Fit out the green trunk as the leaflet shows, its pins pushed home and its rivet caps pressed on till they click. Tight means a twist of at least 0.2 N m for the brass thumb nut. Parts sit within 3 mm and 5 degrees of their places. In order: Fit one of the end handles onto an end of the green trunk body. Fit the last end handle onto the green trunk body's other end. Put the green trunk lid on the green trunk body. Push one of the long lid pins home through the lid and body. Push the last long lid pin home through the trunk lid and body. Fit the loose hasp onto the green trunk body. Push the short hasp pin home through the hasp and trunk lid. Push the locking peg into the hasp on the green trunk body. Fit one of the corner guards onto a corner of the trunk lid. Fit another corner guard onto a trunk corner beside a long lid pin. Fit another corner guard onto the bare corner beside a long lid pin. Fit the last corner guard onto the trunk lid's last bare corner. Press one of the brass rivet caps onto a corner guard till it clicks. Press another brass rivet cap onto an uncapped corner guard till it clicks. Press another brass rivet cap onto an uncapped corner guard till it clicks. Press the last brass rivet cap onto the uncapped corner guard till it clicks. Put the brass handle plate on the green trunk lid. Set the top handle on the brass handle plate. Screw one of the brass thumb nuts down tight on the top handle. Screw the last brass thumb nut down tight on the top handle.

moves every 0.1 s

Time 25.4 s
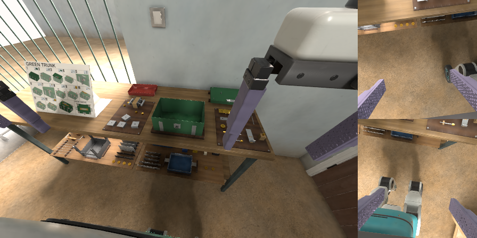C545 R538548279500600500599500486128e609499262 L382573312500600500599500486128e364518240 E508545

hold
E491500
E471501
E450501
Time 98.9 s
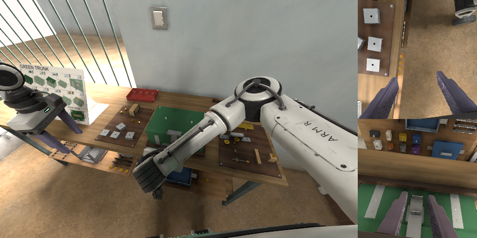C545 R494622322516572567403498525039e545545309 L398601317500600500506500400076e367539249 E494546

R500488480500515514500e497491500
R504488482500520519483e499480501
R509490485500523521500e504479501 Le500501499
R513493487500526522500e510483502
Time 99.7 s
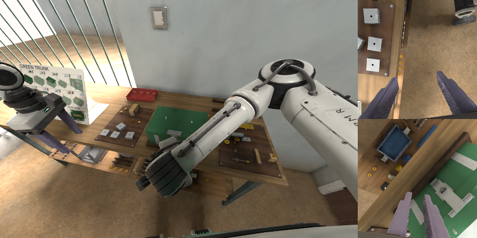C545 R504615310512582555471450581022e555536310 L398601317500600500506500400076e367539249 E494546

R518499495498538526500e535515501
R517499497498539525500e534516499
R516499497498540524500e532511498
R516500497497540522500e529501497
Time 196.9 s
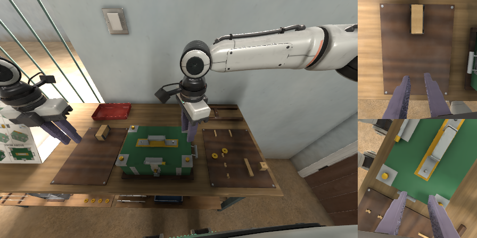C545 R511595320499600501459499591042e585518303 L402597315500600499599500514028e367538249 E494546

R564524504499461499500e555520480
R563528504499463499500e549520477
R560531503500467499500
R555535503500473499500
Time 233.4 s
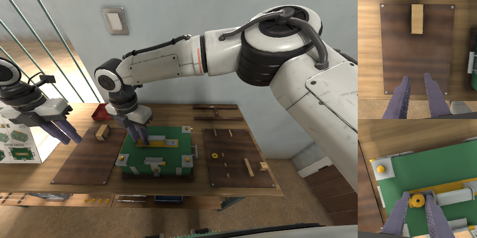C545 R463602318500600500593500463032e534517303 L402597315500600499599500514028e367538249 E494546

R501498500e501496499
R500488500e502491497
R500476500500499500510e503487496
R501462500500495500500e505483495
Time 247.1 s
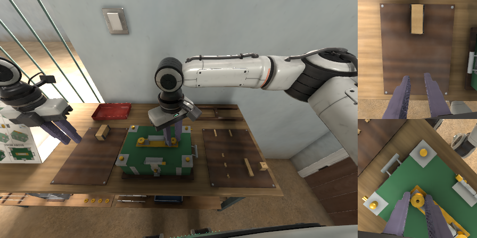C545 R495601317500600499424500435029e569531309 L402597315500600499599500514028e367538249 E494546

R500500500500467500500
R500500500500488500500
hold
hold
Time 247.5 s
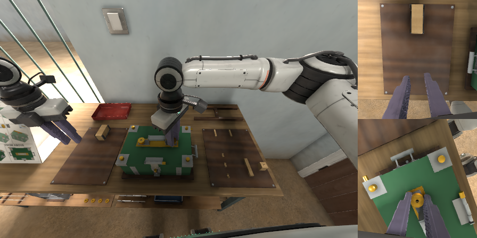C545 R495601317500600499446500416023e569532310 L402597315500600499599500514028e367538249 E494546

hold
hold
hold
R500501500501524500500e500494499
R499501500501547500500
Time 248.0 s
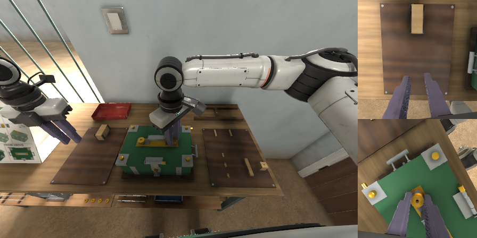C545 R494601317500600500427500432023e569531309 L402596315500600499599500514028e367537249 E494546

R499501500500555500500
R500501500500556500500
R500501500500556500500e499496500
R500501500500556500500
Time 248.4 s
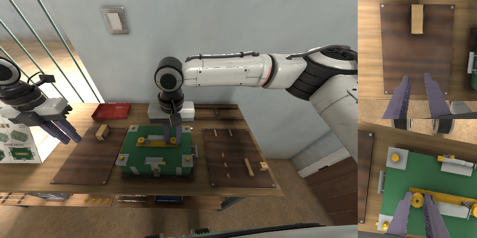C545 R494601317500600500400500508023e569530309 L402597315500600500599500514028e367538249 E494546

R500501500500556500500
R500501500500556500500e499494499
R500501500500557500500
R500501500500557500500
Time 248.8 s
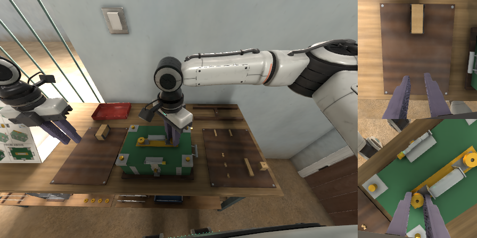C545 R494601317500600500441500581023e569528309 L402597315500600499599500514028e367538249 E494546

R500501500500556500500e498496500
R500501500499556500500
R500501500499556500500e500494499
R501501500500556500500
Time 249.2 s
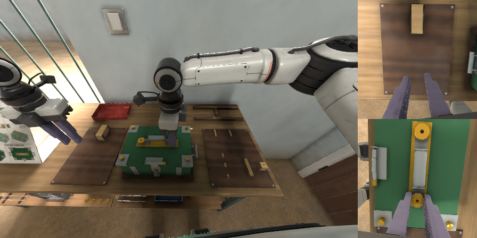C545 R494601317500600500521500598023e568526309 L402597315500600499599500514028e367538249 E494546

R501501500500556500500
R500501499500556500500e500494499
R500501499500556500500
R500501499500556501500e501492498
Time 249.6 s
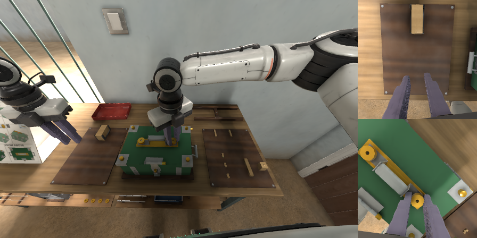C545 R494602317500600500587500549023e568524308 L402597315500600499599500514028e367538249 E494546

R500501499500556501500
R500501499500556500500
R500501499499556500500e498494499
R500501499499556501500
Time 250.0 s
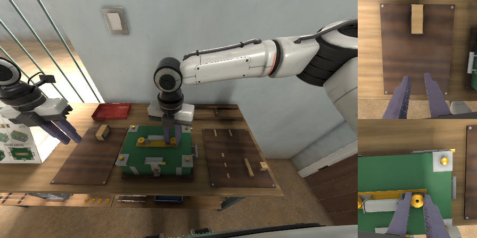C545 R494602317500600500595500468023e567521308 L402597315500600499599500514028e367538249 E494546

R500501499500556501500e499491498
R500501499500556501500
R499501499500556501500
R499501499500552501510e497491497
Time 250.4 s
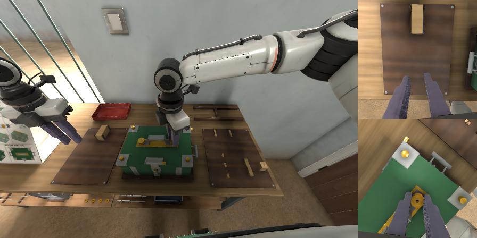C545 R494602317500600500539500408023e567517307 L402597315500600499599500514028e367538249 E494546

R499501499500533501506
hold
R500500501500502500500
hold
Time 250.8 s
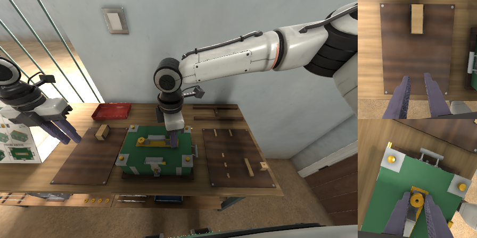C545 R494602317500600500520500402029e566515306 L402597315500600499599500514028e367538249 E494546

hold
R500499500500496500500
R500499500500476500500
R500500500500455500500
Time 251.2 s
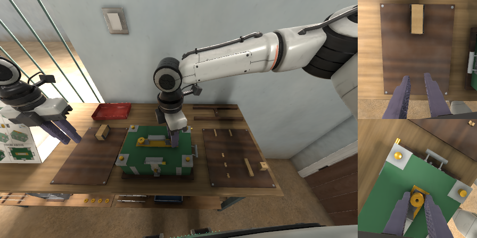C545 R494601317500600500544500410029e566516307 L402597315500600499599500514028e367538249 E494546

R500500500500446500500e504507502
R500500500500444500500
R500500500500444500500
R500501500500444500500e502508502
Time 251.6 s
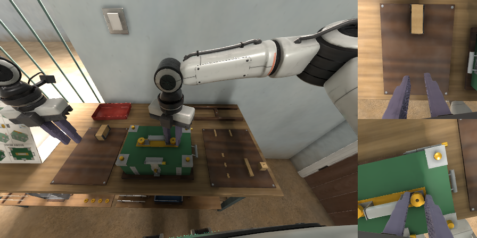C545 R494602317500600500596500472029e568520308 L402597315500600499599500514028e367538249 E494546

R500500501500444500500
R500500500500444500500
R500500500500444500500e501506501
R500500500501444500500
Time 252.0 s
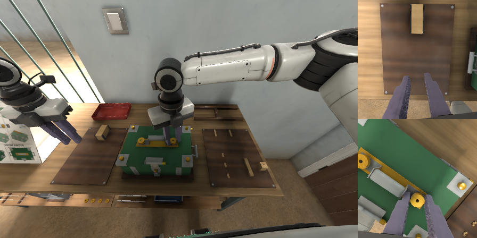C545 R494602317500600500584500554029e568523308 L402597315500600499599500514028e367538249 E494546

R500500500501444500500
R500500500500444500500e500505501
R500501500500444499500
R500500500500444499500
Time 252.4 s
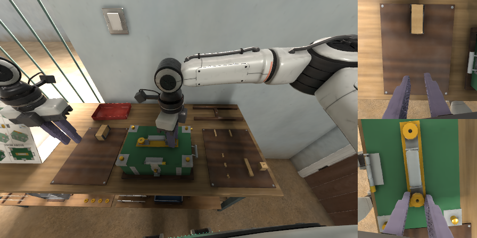C545 R494602317500600500516500599029e568526309 L402597315500600499599500514028e367538249 E494546

R500500500500444500500e499505501
R500500500500444500500
R500500500501444500500
R500500500501444500500e501502500
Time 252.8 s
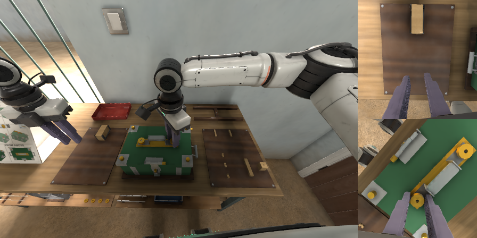C545 R494602317500600500437500577029e569529309 L402597315500600499599500514028e367538249 E494546

R500500500500444500500
R500500500500444500500
R500500500500444500500e501502500
R500500500500444500500
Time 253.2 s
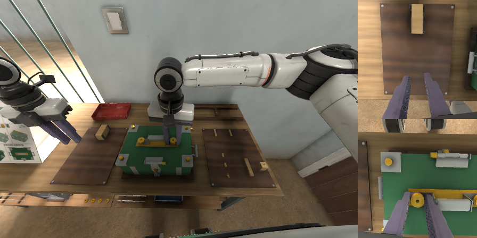C545 R494601317500600500400500504029e569529309 L402597315500600499599500514028e367538249 E494546

R500500500500444500500
R500500500500444500500
R500500500500444500500e501501500
R500500500500447500471
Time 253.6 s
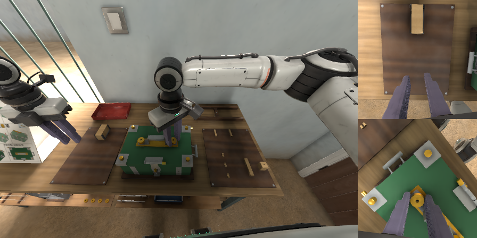C545 R494601317500600500430500428029e569531309 L402596315500600499599500514028e367538249 E494546

R500500500500467500500
R500500500500489500500
hold
R500500500500500500500
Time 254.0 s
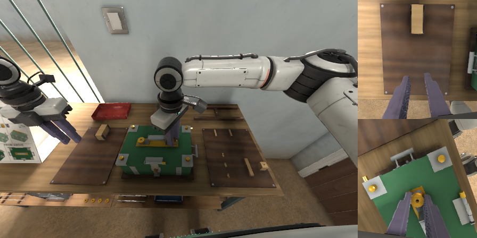C545 R494601317500600500445500416023e569532309 L402596315500600499599500514028e367538249 E494546

hold
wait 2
R499500500500523500500
R499501500500547500500e499497500
R499501500500555500500
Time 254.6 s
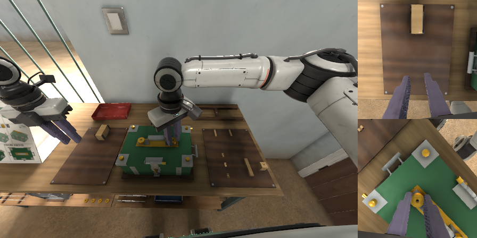C545 R494602317500600500415500448023e569532310 L402597315500600500599500514028e367538249 E494546

R499501500500556500500
R500501500500556500500e501494499
R500501500500556500500
R500501500500556500500
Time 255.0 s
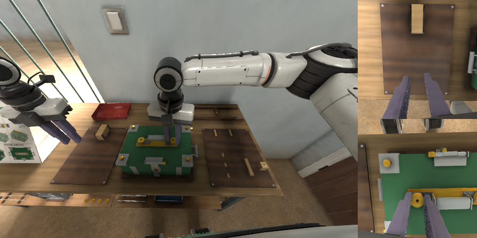C545 R494601317500600500404500529023e569529309 L402597315500600499599500514028e367538249 E494546

R500501500500556500500
R500501500500556500500e498496500
R500501500500556500500
R500501500500556500500e500493499
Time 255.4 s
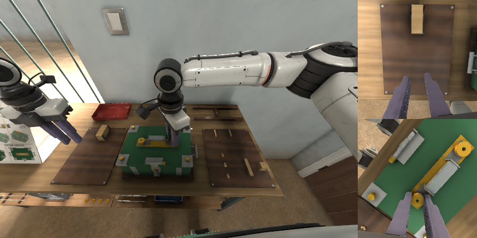C545 R494602317500600500458500591023e568528309 L402597315500600500599500514028e367538249 E494546

R500501500500557500500
R500501499500557500500
R500501499500556500500
R500501499500556500500e499493499
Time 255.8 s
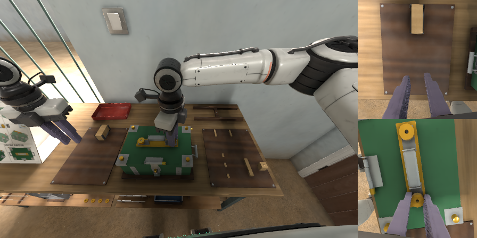C545 R494602317500600500541500591023e568526309 L402597315500600499599500514028e367538249 E494546

R500501499500556500500
R500501499500556500500
R500501499500556500500e498494499
R500501499500556500500
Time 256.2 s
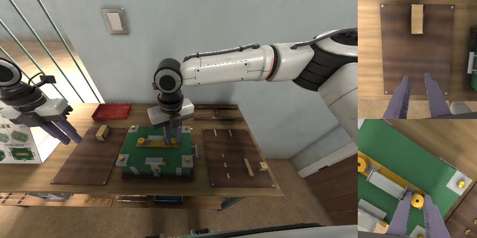C545 R494602317500600500595500530023e568524308 L402597315500600499599500514028e367538249 E494546

R500501499500556500500e499492498
R499501499500556500500
R499501499500556500500
R499501499500556501500e499492498
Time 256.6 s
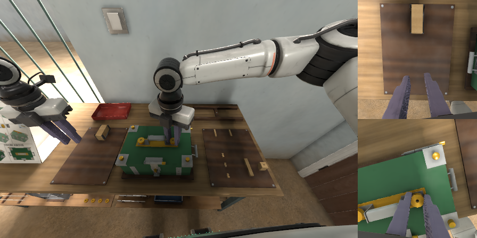C545 R494602317500600500586500448023e567520308 L402597315500600499599500514028e367538249 E494546

R500501500500556501500
R500501500500556500500
R499501500500552500510e498491498
R499501500500533500506
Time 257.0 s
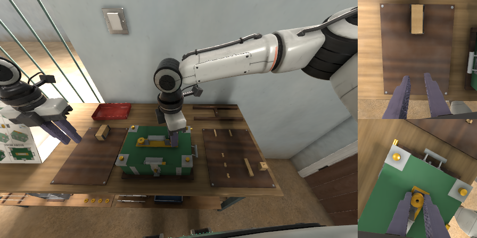C545 R494602317500600500525500403023e566517307 L402597315500600500599500514028e367538249 E494546

hold
hold
R500500500500496500500
R501499500500478500500
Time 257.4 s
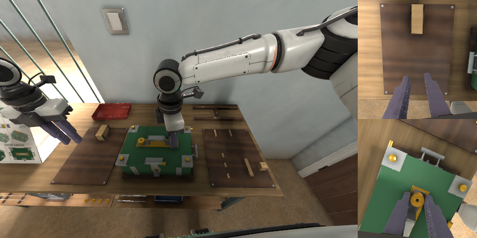C545 R494602317500600500527500404029e566516307 L402597315500600499599500514028e367538249 E494546

R501499501500459500500
R500500501500450500500e502508502
R500500500501448500500
R500500499500448500500
